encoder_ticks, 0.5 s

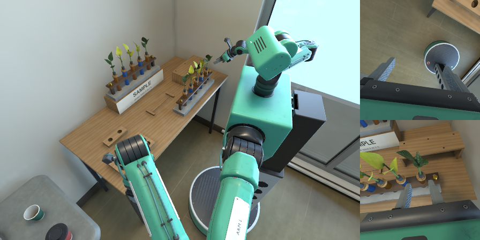R joints 85 132 -94 131 73 -37 20, 331 -621 1107, 69 -16 -70, -23 -97 0, 38. L joints 4 92 21 128 108 -108 41, 364 433 1222, 0 0 -100, 0 -100 0, 110. Torso joints 728. Base. Camera 157 639 1852, 23 -62 -75, -94 -35 0
3011,3544,974,3533,2880,1622,2276,38,2095,3098,2282,3506,3274,822,2517,110,728,0,0,2048

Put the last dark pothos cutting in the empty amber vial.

3007,3552,988,3538,2896,1617,2266,38,2095,3097,2283,3506,3274,821,2517,110,728,0,0,2048
